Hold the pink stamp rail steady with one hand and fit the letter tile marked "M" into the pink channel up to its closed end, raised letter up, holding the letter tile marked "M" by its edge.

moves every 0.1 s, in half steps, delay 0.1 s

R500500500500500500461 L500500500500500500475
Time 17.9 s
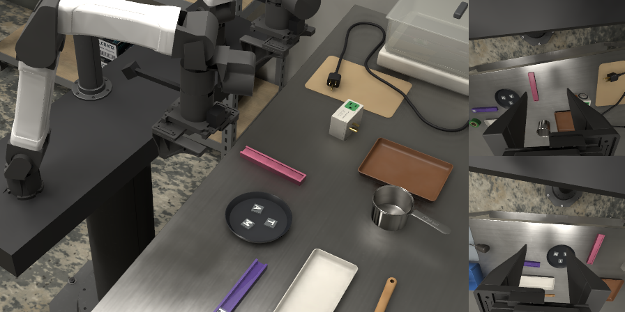C544 R483740512500600501558499581075 L525740577498600501560500580075

R523504494494502493500 L507504488499500498500
R559512482487506483500 L519510470500498494500
R608520469479510466500 L535520439500498492500
R653528459471516454500 L551534404502496491500
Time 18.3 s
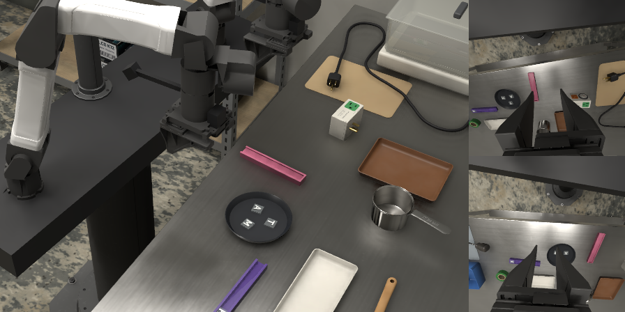C544 R486741511504600498559499581036 L526740576499600502560499580050

R683540455467518445500 L560548378504496491500
R691554455464518441500 L562560367506498492500
R687564456463518440500 L563574365506498492500
R677568459465518439500 L564588361504498491500
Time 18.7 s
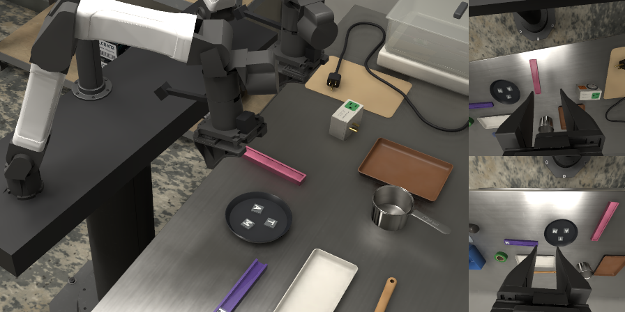C544 R508747506525595483564497577036 L535748558501600505560495580050

R648580464468518444500 L566602362497498488500
R611596474474516455500 L567614364490498486500
R567604486480514470500 L551618391488500487500
R524604496483510484500 L532614427493500489500
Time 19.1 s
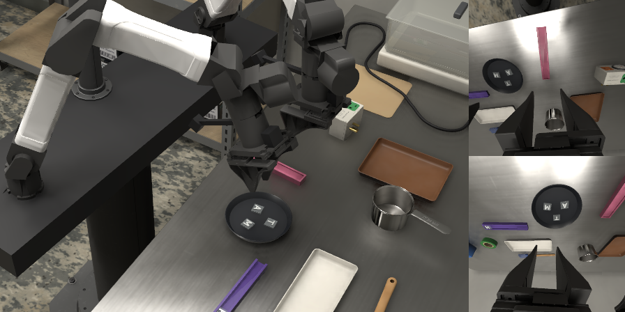C544 R523760502542586470567493574036 L544762539505600504559494580050

R488594503489506497500 L511598464500500494500
R463578508494502508500 L496580493508500500500
R462558506497502513500 L488562509511500503500
R474538503
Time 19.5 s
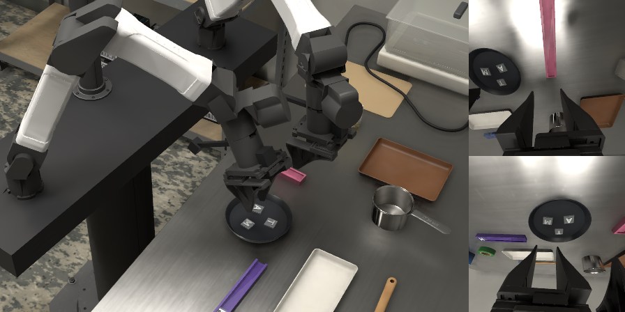C544 R519771504540586467568497573036 L546772535507600503559493580050

R488522501 L490530511
hold
R490520501499502504497 L494520502504500501494
R502524506500500500500 L502530499
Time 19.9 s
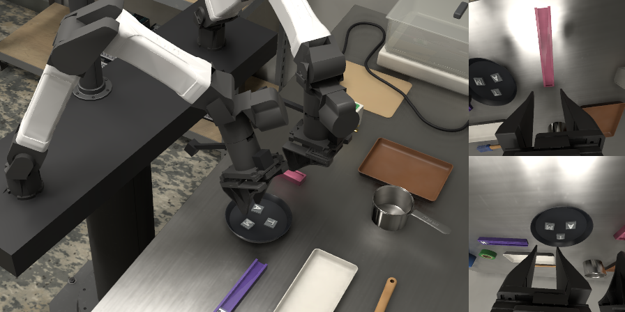C544 R519772504539586467568497573033 L545774536506600505559493580044

R516532512504496491500 L512544497500504500500
R520546511505494488500 L515560496501506502500
R510562508506494492500 L514574498503506503500
R495570503506494500500 L508576506505506505500
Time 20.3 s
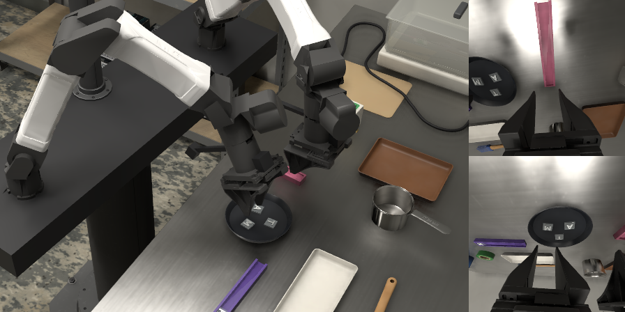C544 R520775504543584468567494574033 L546777535506600504560493579044

R477568500504496507500 L504568515508502508500
R473554501503498510500 L501552518
L502536514506500507500
R489524499502498506500
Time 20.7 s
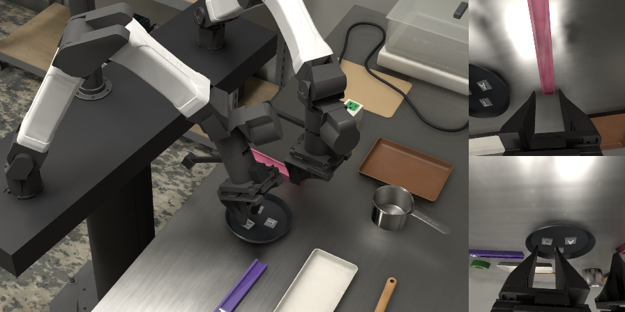C544 R517782504541586469567495574033 L547783536504600506561492579044

R495518497 L500522506
R495518497501498504497 L498522507503502503494
R503516497500498500500 L503526505502500501500
R517512493501500496500 L509532502501500498500
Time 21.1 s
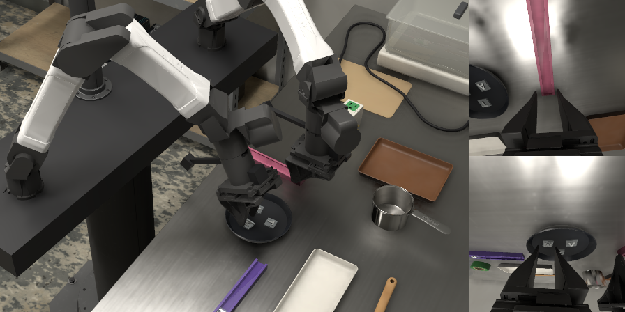C544 R517782504541586470567495574030 L547783536504600506561492579038

R517518493 L513538501503498495500
R509532494501502498500 L511542503
R497538495501504502500 L506542509
R489538499501504504500 L504540514508496500500
